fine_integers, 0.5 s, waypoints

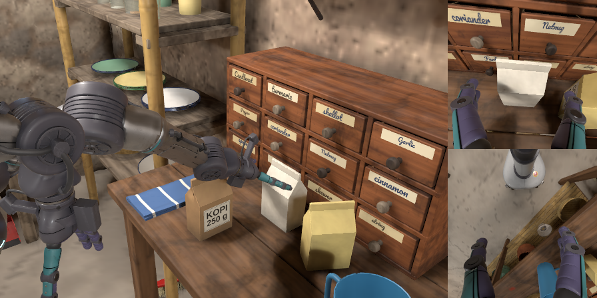R 272 -36 1011, 0 0 -100, 0 100 0, 83, tips 0 -50 96, 8 49 97, -8 49 97. L 470 371 913, 61 61 -50, 71 -70 0, 83, tips 0 57 92, 8 -56 93, -8 -56 93. Camera 498 -345 1349, -15 87 -47, 99 17 0
27176,-3629,101111,-3,31397,1,8320,0,-4984,9609,760,4900,9687,-760,4900,9687,46985,37067,91295,-22481,-9393,-12943,8320,0,5665,9201,760,-5574,9286,-760,-5554,9303

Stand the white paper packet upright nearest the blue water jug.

27184,-3626,101106,-2,31396,4,8320,0,-4982,9610,760,4898,9687,-760,4898,9687,48716,38870,89853,-22482,-9363,-12951,8320,0,5546,9312,760,-5548,9393,-760,-5432,9308
